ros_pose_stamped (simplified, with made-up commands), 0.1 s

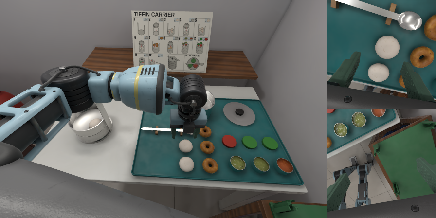R 368 -342 317, 0 -1 -100, 0 -100 1, 110. L 464 21 104, -2 -1 -100, 28 -96 1, 68. Base. Head 16 49. Camera 178 21 572, 63 18 -76, 27 -96 0
right_pose: {position: {x: 0.3677, y: -0.3422, z: 0.3174}, orientation: {x: 1.000, y: 0.000, z: 0.000, w: 0.003}}
right_gripper: {position: 0.1100}
left_pose: {position: {x: 0.4638, y: 0.0210, z: 0.1039}, orientation: {x: 0.990, y: 0.140, z: -0.013, w: 0.005}}
left_gripper: {position: 0.0677}
base: {forward: 0.0000, left: 0.0000, turn_left: 0.000}
head: {pan: 0.275, tilt: 0.863}

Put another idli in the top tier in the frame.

right_pose: {position: {x: 0.3674, y: -0.3420, z: 0.3175}, orientation: {x: 1.000, y: 0.000, z: 0.000, w: 0.003}}
left_pose: {position: {x: 0.4648, y: 0.0065, z: 0.0830}, orientation: {x: 0.993, y: 0.114, z: -0.003, w: 0.003}}
base: {forward: -0.0001, left: 0.0000, turn_left: 0.000}
head: {pan: 0.274, tilt: 0.863}
